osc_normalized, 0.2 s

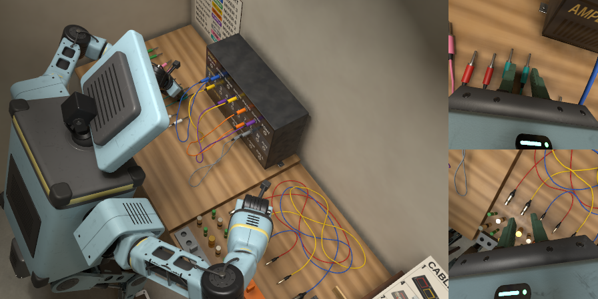R 474 -306 176, 26 27 -93, 70 -71 -1, 30. L 578 355 44, 57 3 -82, 4 -100 -1, 29. Base. Camera 10 -743 1519, 32 43 -84, 84 -53 5

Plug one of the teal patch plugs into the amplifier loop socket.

[0.000, 0.000, 0.000, 0.000, 0.000, 0.000, 0.46, 0.004, -0.002, 0.000, 0.000, 0.000, 0.000, 0.56, 0.000, 0.000, 0.000]
